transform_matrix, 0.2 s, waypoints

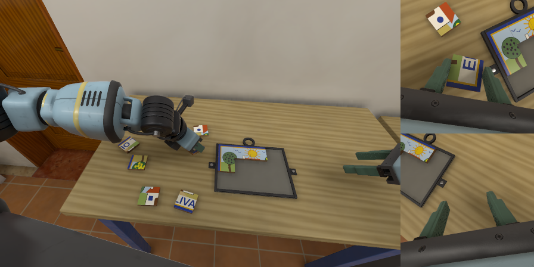R 540 -323 107, 41 51 -76, 77 -64 -1, 64. L 528 129 72, 43 -25 -87, -50 -86 0, 54. Base. Head 14 47. Camera 168 19 520, 66 16 -73, 24 -97 0
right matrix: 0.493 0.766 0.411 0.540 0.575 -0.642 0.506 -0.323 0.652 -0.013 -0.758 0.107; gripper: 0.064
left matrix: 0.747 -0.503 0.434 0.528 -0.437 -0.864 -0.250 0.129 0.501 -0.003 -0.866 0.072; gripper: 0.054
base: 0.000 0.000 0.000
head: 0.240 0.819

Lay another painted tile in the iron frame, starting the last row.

right matrix: 0.492 0.770 0.407 0.540 0.579 -0.638 0.507 -0.322 0.650 -0.014 -0.760 0.107
left matrix: 0.487 -0.809 0.330 0.495 -0.673 -0.588 -0.449 0.069 0.557 -0.004 -0.830 0.072; gripper: 0.045
